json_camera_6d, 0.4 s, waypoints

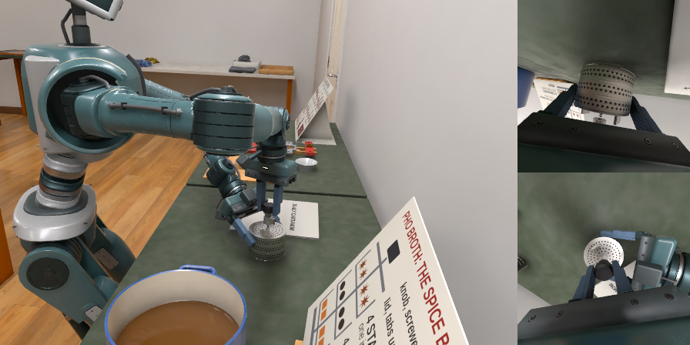R 24 82 935, -4 94 35, -85 -21 49, 31. L 17 151 964, 56 72 -41, 74 -22 63, 88. Base. Camera 531, 4 -93 -36
{"right": {"position": [0.024, 0.082, 0.935], "rotation": [-0.531, 0.278, -0.801, -0.847, -0.214, 0.487], "gripper": 0.031}, "left": {"position": [0.017, 0.151, 0.964], "rotation": [-0.364, 0.661, 0.656, 0.742, -0.220, 0.633], "gripper": 0.088}, "base": [0.000, 0.000, 0.000]}

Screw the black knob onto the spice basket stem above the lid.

{"right": {"position": [0.023, 0.097, 0.940], "rotation": [-0.695, 0.222, -0.684, -0.718, -0.264, 0.644], "gripper": 0.022}, "left": {"position": [0.017, 0.150, 0.964], "rotation": [-0.371, 0.661, 0.652, 0.741, -0.213, 0.637], "gripper": 0.080}, "base": [0.000, 0.000, 0.000]}
